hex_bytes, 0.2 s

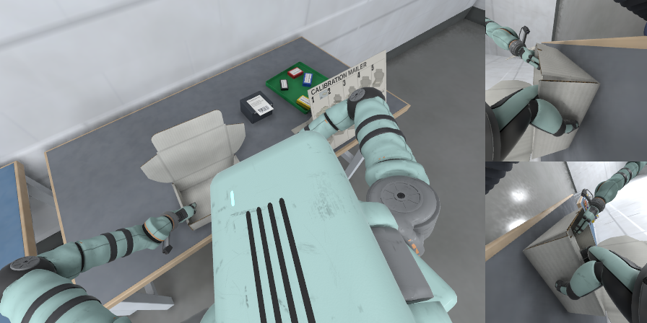R -24 806 426, -22 93 29, -91 -9 -41, 11, tips 12 29 102, 18 52 104, 4 53 104. L -251 817 310, -25 85 47, -86 2 -51, 13, tips 13 -26 105, 17 -52 105, 3 -53 105. Base. Camera 842, -4 84 54, 100 5 0

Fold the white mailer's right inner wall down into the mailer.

7FB7FC7EC7987DB81EFF97FF8147F17F97EE7FD8007F27FD800800800800800800FFF800800800800800800800800800800800800
